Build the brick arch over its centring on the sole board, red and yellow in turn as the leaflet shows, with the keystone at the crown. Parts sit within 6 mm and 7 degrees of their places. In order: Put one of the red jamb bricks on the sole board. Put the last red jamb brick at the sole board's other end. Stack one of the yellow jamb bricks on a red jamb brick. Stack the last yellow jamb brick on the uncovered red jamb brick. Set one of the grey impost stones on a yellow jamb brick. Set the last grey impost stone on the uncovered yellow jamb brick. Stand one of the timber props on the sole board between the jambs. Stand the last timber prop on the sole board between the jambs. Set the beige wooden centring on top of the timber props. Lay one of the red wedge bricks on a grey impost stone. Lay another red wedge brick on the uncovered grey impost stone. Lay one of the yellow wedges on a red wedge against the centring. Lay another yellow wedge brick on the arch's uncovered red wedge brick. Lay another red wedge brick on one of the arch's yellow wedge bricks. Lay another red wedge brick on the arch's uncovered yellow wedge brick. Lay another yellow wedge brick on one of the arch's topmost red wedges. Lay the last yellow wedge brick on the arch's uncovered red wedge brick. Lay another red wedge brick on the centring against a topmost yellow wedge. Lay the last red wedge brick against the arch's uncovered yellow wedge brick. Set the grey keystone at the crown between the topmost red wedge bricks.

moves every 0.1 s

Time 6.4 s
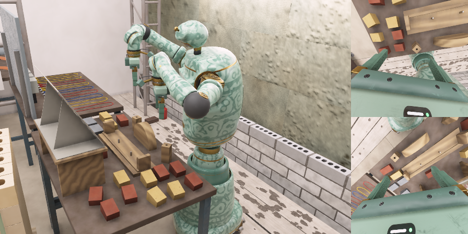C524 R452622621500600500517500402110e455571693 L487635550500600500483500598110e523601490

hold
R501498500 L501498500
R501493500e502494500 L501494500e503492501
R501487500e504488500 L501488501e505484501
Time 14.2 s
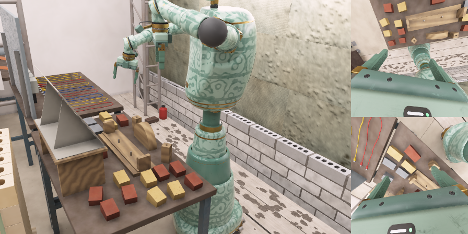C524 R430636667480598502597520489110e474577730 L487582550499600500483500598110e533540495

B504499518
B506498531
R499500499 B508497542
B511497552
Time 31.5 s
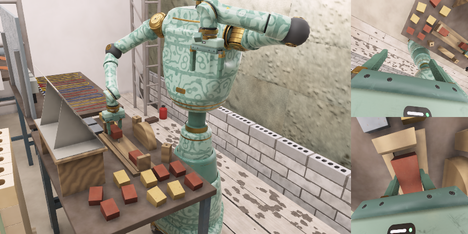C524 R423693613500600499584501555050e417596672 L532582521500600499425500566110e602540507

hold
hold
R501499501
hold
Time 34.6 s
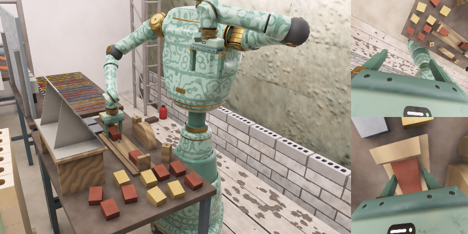C524 R421696615500600500583500555065e417596672 L532582521500600499425500566110e602540507

R497467506
R495463513500501500503
R491467525
R486475535500502500500
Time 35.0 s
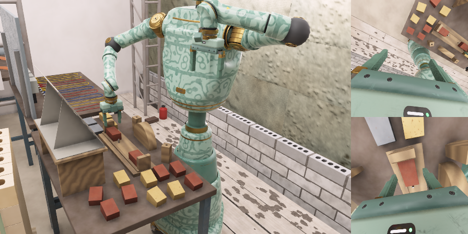C524 R419681621500600500584501554068e415587681 L532582521500600499425500566110e602540507

R484487542500503500500
R484500544500503500500
R485513542500502500500
R487523538500501500500
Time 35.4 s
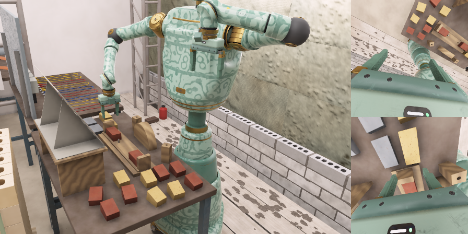C524 R412681639499600499586501551068e417578694 L532582521500600499425500566110e602540507

R492525528500501500500
R495523520
R497516513
R498510508
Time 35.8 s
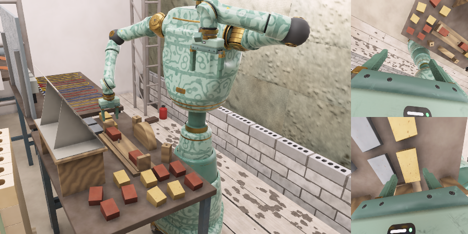C524 R409690649499600499586501551068e418580695 L532582521500600499425500566110e602540507

R499506505
R500503502
hold
R500500500
hold
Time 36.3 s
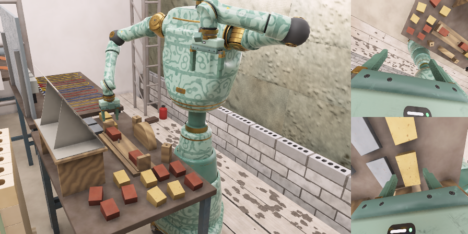C524 R409692650499600499586501551068e418581695 L532582521500600499425500566110e602540507

hold
R501509500500501500500
R502519500
R502520500e500512490
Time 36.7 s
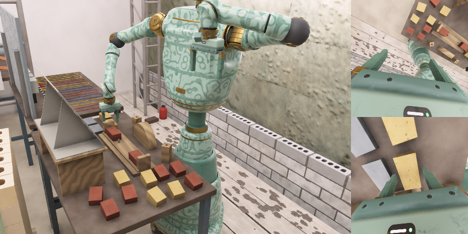C524 R410697650499600500587501550068e418584693 L532582521500600499425500566110e602540507

R500516500
R499511499
R500506500500500500475
R501503500
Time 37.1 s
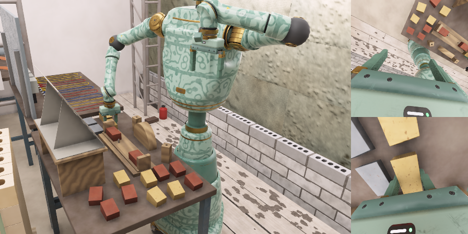C524 R409701650499600499587501550050e418587690 L532582521500600499425500566110e602540507

hold
hold
R501490501500500500492
R501477501
R499462500
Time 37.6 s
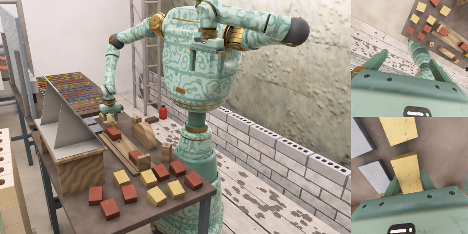C524 R410697650499600500587501550050e418584692 L532582521500600499425500566110e602540507

R500452499
R503450497
R507455492500500499500
R515466479
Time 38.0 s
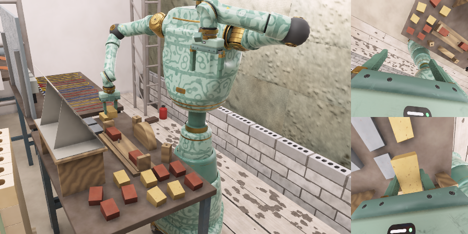C524 R411677648499600499587501550050e418572699 L532582521500600499425500566110e602540507

R523476467
R528486458
R531493455
R531497453499499500500
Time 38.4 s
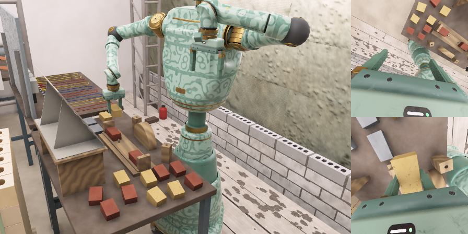C524 R422671632500600500587500550050e416577692 L532582521500600499425500566110e602540507

R531500453e493525462
R530502453500499500500
R528503453500499500500
R529505452500499499500
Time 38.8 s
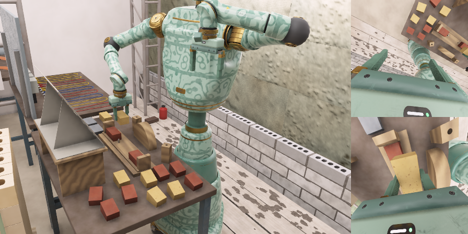C524 R434672611500600500586500551050e414589674 L532582521500600499425500566110e602540507

R528506452499498500500
R527506452
R526507452499499500500
R525508452
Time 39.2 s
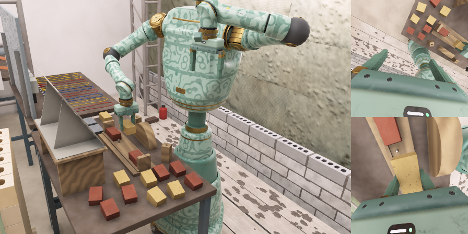C524 R445676590500600499585500552050e417599653 L532582521500600499425500566110e602540507

R525509451500499500500
R524509452500498500500
R522509455
R518507461499499500500
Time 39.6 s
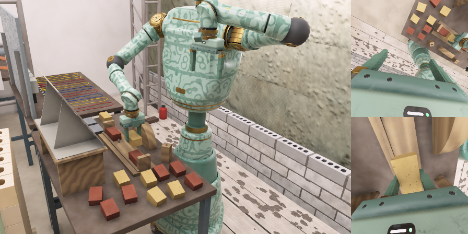C524 R455681569501600500584499554050e427605632 L532582521500600499425500566110e602540507

R514506469
R510504477499499500500
R507503483
R504501489
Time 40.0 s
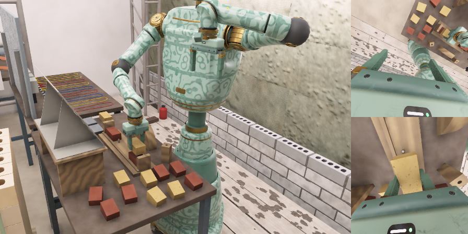C524 R460683557501600500584499555050e435606622 L532582521500600499425500566110e602540507

R502500493
R501500496
R501500498
hold
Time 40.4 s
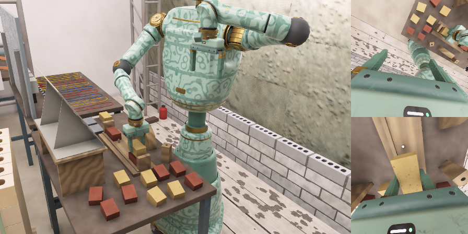C524 R460684555501600500584500555050e437606620 L532582521500600499425500566110e602540507

hold
hold
R500499499
R501500498
R502500497
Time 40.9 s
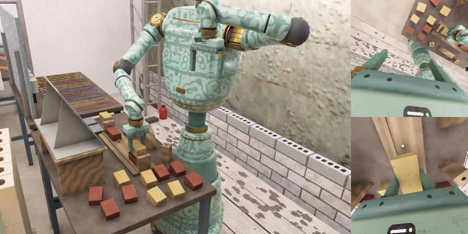C524 R461684554501600500584500555050e437606619 L532582521500600499425500566110e602540507

R502501497
R502501497499500501500
R502501497
R502502497
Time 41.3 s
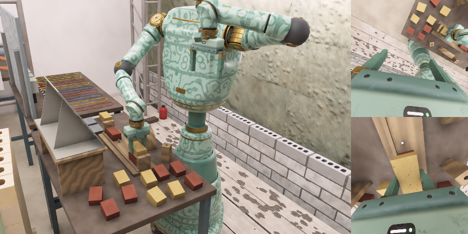C524 R461685553500600499584501555050e439607618 L532582521500600499425500566110e602540507

R501503498
R500502499
R499501500
R500502501500500500515
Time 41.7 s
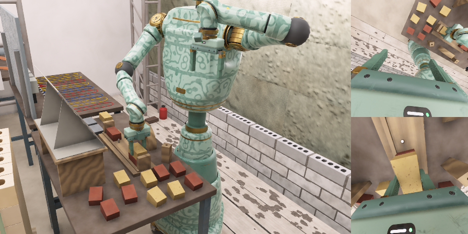C524 R461687552500600499584501555050e440607617 L532582521500600499425500566110e602540507

hold
R501501501
hold
R500500500
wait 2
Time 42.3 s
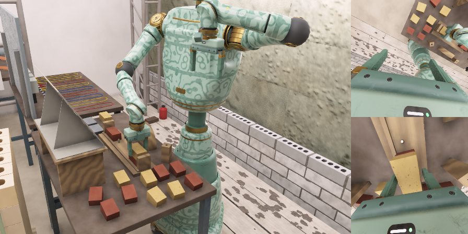C524 R462687552500600499584501555065e440608617 L532582521500600499425500566110e602540507

hold
hold
R500487501
R499473503
R492467512
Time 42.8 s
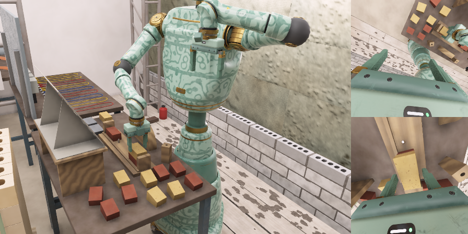C524 R461680553500600498584501555065e437606618 L532582521500600499425500566110e602540507

R486468525
R480477537
R475488546
R473495550
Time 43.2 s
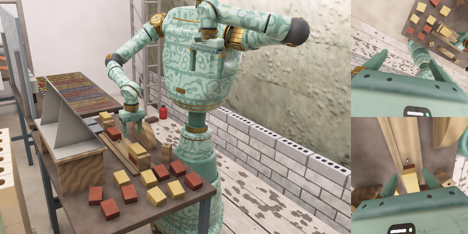C524 R452672570500600498584501555065e424601632 L532582521500600499425500566110e602540507

R472498551
R473501551
R473502550501500500503
R472503550
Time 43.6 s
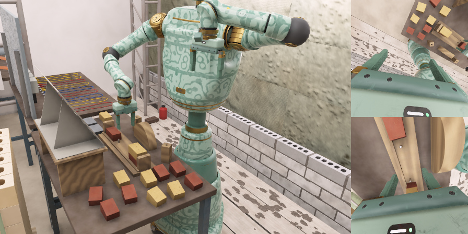C524 R441672591500600498584501555068e416597654 L532582521500600499425500566110e602540507

R472503550
R473504551
R473504549
R473505549
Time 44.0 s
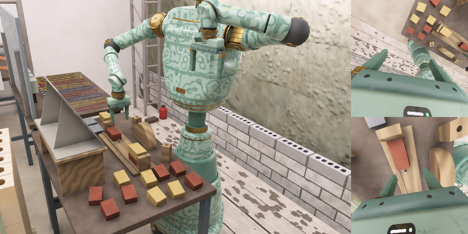C524 R429674613499600499583501555068e414589675 L532582521500600499425500566110e602540507

R473507549
R473508549
R473509549
R473510549
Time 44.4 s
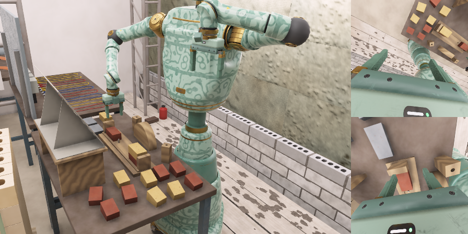C524 R418677635499600499583501555068e416580691 L532582521500600499425500566110e602540507

R474512548
R474514548
R474515547
R474516546
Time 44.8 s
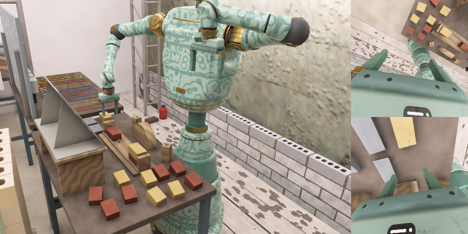C524 R407684655499600499583501555068e419573700 L532582521500600499425500566110e602540507

R474517546
R476517542
R479515536501500500500
R485510527
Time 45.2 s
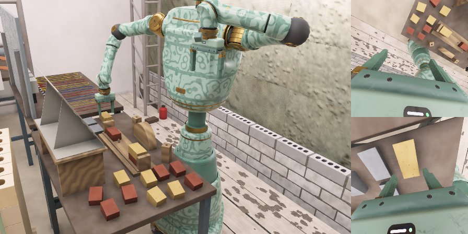C524 R398691673500600500584501555068e420573702 L532582521500600499425500566110e602540507

R491507518500500500500
R495504510
R497502505
R499501502
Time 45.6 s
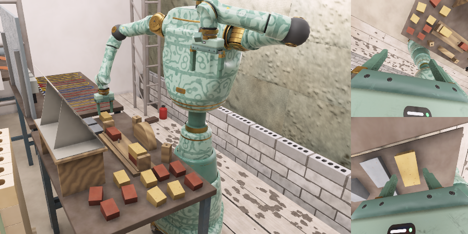C524 R396692677500600499583501555068e420574702 L532582521500600499425500566110e602540507

hold
hold
R500499500
R500501500
R500509500
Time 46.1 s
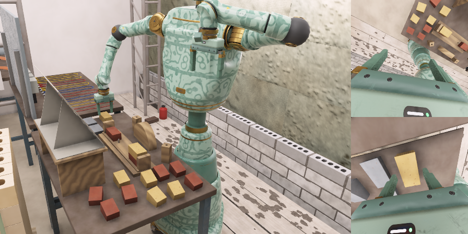C524 R396693677500600499583501555068e420574702 L532582521500600499425500566110e602540507

R501517500
R500518500e498514490
R500515500
R499510499
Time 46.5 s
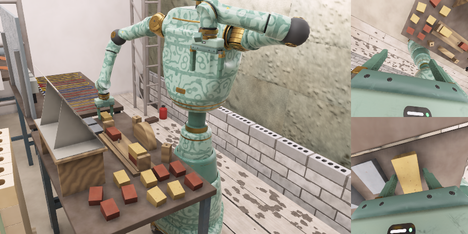C524 R396700677500600499583501555068e420580698 L532582521500600499425500566110e602540507

R501506501500500500475
R500503500
hold
hold
hold
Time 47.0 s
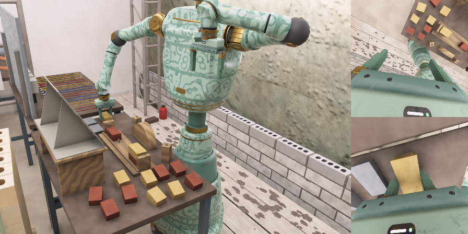C524 R396702677500600499583501555050e420582697 L532582521500600499425500566110e602540507

R500501500501500500492
hold
hold
R501490497500500501500
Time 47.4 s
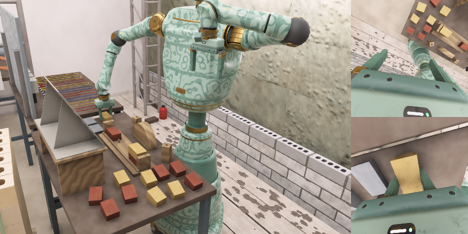C524 R396702677500600499583500555050e420582697 L532582521500600499425500566110e602540507

R503478493
R508468482
R515463472
R518463464
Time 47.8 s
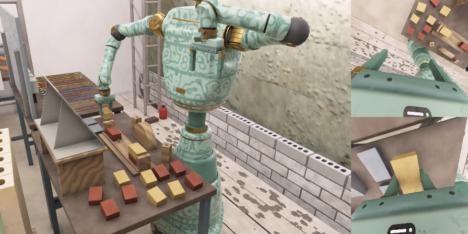C524 R399690669499600500583501555050e420573701 L532582522500600499425500566110e602540507

R520467459
R521472456
R522474454
R523479453
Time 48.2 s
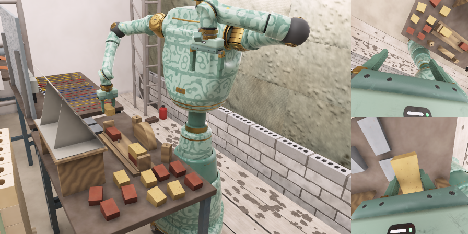C524 R407677651499600500584501555050e419570701 L532582521500600499425500566110e602540507

R524484451
R524490450
R523496450
R521503452e493525464
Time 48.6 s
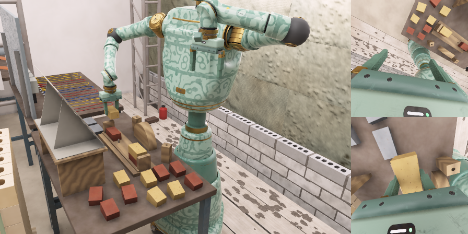C524 R417673629499600500583501555050e415579690 L532582521500600499425500566110e602540507

R518509458e495523462
R513513468500499500500
R508515478
R504514488
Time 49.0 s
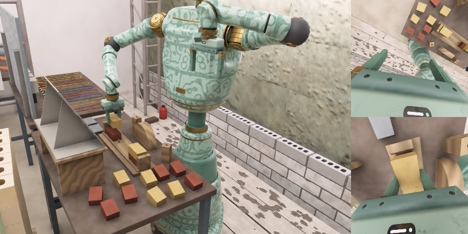C524 R422679614499600500583500556050e414588677 L532582521500600499425500566110e602540507

R501511495
R500507498
R500504499
R500502500
